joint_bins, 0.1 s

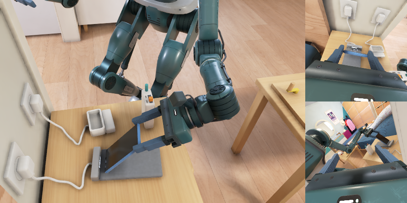R joints 8 23 8 119 -69 88 -31, 354 -130 326, -1 100 -7, 93 -2 -36, 110. L joints 15 17 26 87 68 -89 110, 515 318 143, 55 -69 -47, -79 -62 -1, 72. Torso joints 235. Camera 792 524 615, -59 -36 -72, -55 84 3

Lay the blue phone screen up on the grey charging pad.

128 128 128 128 128 128 128 255 127 128 129 126 129 129 125 143 128
